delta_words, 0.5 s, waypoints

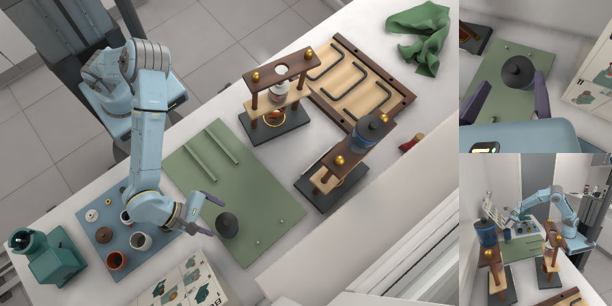R -98 889 118, 78 55 -29, -35 0 -94, 72. Base. Camera 1055, -5 93 35, 100 5 0

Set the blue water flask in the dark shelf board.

R right 9 down 17 near 3 tipaway 0 B500500500
